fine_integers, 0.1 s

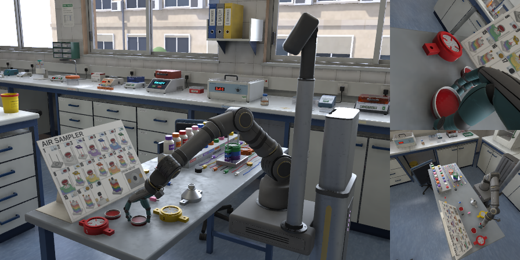R 392 444 16, 0 0 -100, 95 32 0, 52, tips 13 4 105, 18 68 106, 3 69 106. Base. Camera -348 1342 606, 49 -84 -24, -86 -51 1
39244,44448,1571,18314,25521,7,5220,1263,369,10470,1782,6836,10559,334,6862,10551,0,0,0

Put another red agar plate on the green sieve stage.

39223,44445,1589,18313,25520,2,3496,1364,1582,10470,1783,6450,10540,334,6453,10452,5,-10,-1
